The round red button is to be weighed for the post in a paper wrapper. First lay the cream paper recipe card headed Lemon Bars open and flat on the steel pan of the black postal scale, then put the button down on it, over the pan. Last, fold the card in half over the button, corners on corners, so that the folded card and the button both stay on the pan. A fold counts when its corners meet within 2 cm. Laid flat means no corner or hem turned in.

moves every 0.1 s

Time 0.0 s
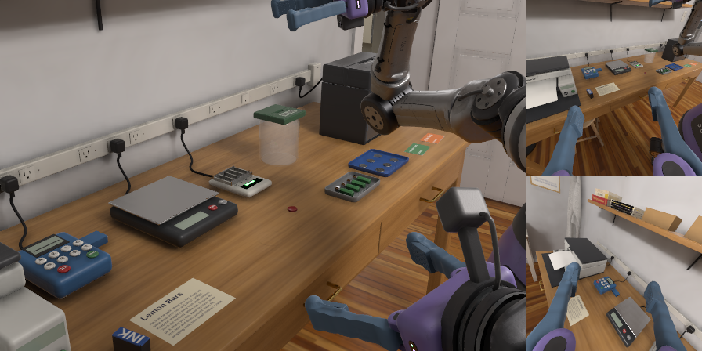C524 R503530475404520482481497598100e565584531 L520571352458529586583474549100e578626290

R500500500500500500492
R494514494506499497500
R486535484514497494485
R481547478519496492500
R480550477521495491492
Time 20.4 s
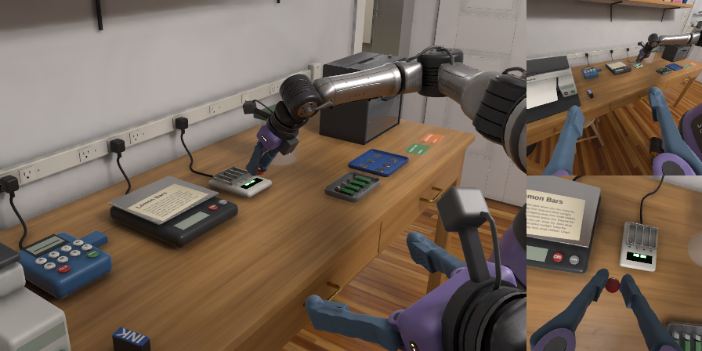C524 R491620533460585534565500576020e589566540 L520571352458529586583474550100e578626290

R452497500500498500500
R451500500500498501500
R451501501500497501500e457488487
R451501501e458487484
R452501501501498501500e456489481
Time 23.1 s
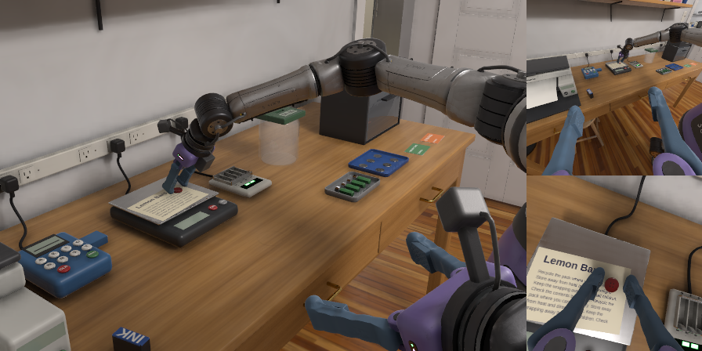C524 R447631532455585529554500584036e549561525 L520571352458529586583474550100e578626290

R499494498
R498488497500500500506
R497486497
R497487497
R499492498
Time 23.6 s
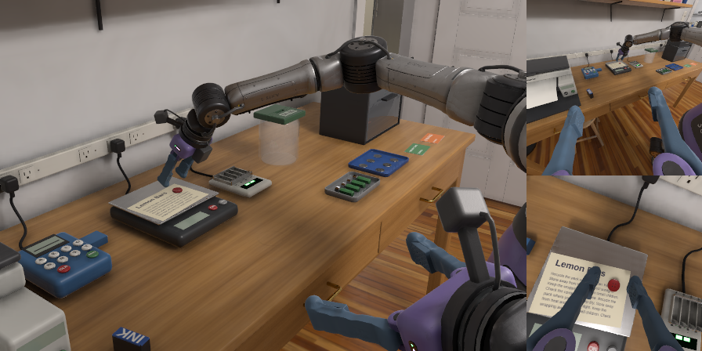C524 R446625531455585529554500584044e548560525 L520571352458529586583474549100e578626290

R500496499
hold
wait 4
R499500499
hold
hold
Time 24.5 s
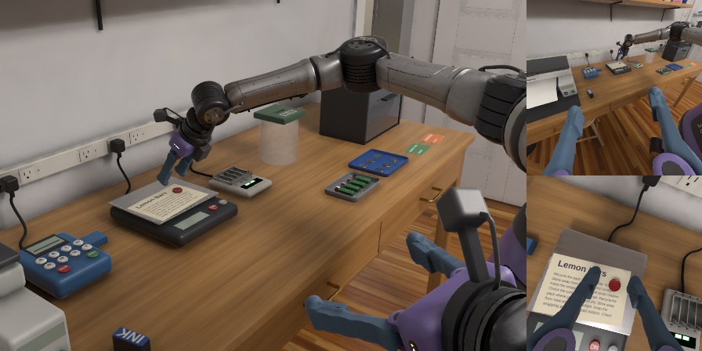C524 R446625530455585529554500584044e548560525 L520571352458529586583474550100e578626290

hold
R494502486499500501516
R489504473499500503531
R486505467499500504500e488498490
R487506469498499504525e487499490
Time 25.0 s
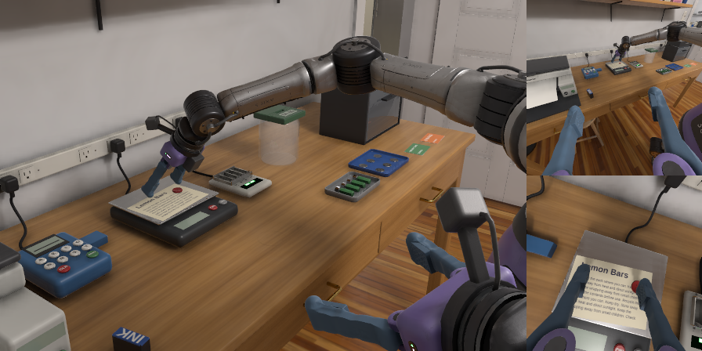C524 R441626519451583527554504584079e544560522 L520571352458529586583474550100e578626290

R488506471498499503500e488501490
R490507475499500503500e488501490
R494509486
R497511495
R493508495
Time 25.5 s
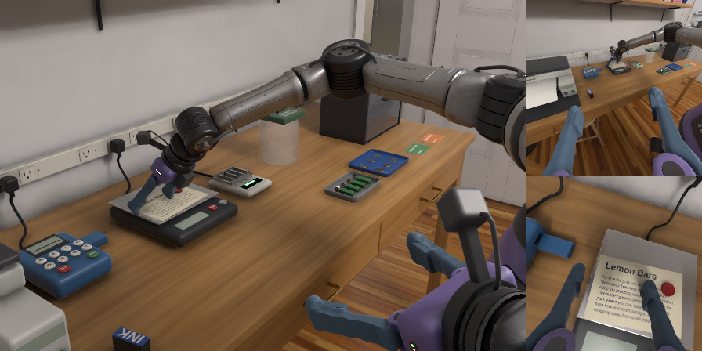C524 R437631510448582526554507584088e539561518 L520571352458529586583474550100e578625290

R486502490
R483501487
R483502488501500499500
R489507492508500495500
R496513496515500491500
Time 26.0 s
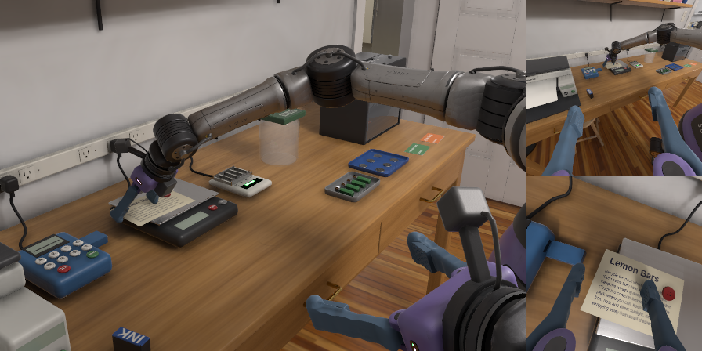C524 R430633505453582533553497584088e530562508 L521571352458529586583474550100e578625290

R499515499518500488500
R500515500519500488493
R502514502519500488500
R503512504518500488487
R503509504514500491500
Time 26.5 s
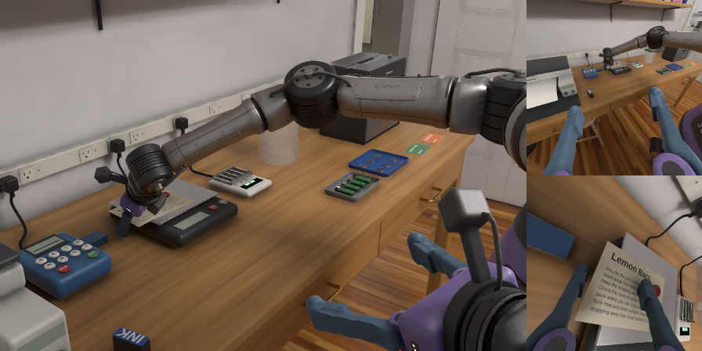C524 R431637506471573562548455576076e520567490 L521571352458529586583474550100e578625290

R502508502508500495492
R502506503503500497500
R501505501499500500494
R501502502493500504500
R501500501487500507495
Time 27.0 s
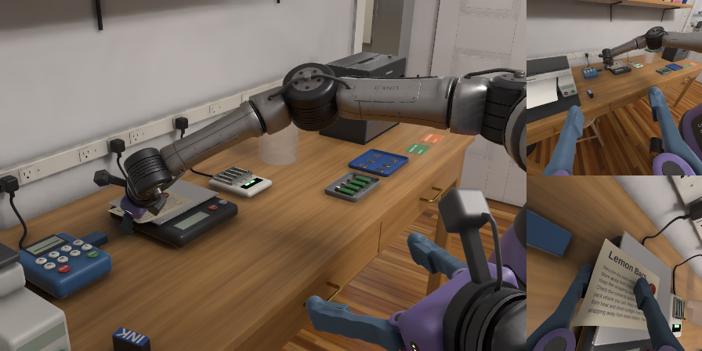C524 R431636507471573562548455575063e519567489 L521571352458529586583474549100e578626290

R502498502483500510500
R501498501481500511496
R502498503480500512500
R502498503479500512496
R503498504479500512500e526497533
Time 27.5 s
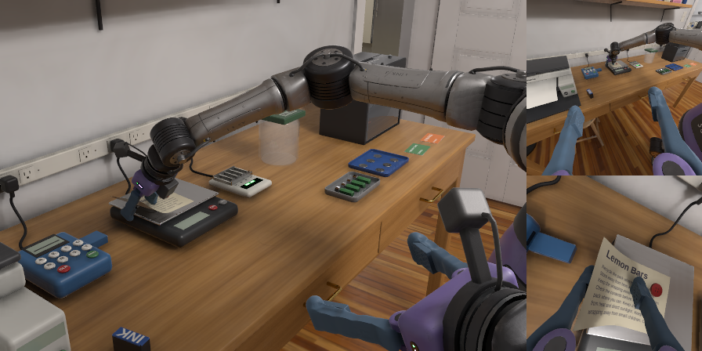C524 R432632508454581536553493584055e529562507 L521571352458529586583474549100e578626290

R502498504479500513495e526498530
R503498505479500512500
R503499505481499511500
R503501504488500507500
R502503503494500503500
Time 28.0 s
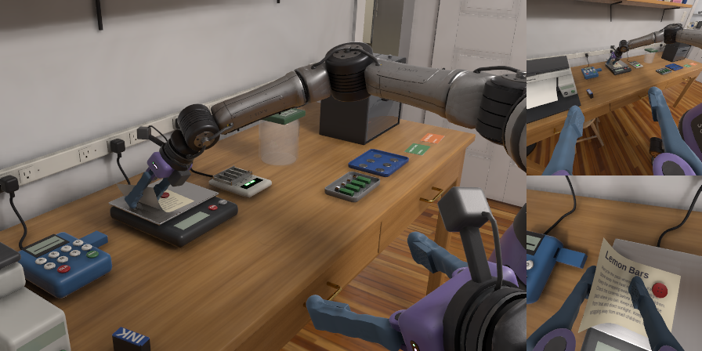C524 R433630509440579513551526582050e541562519 L521570352458529586583474549100e578626290

R501504502497500501500
hold
hold
R502504503495500503495
R504503505489500506490
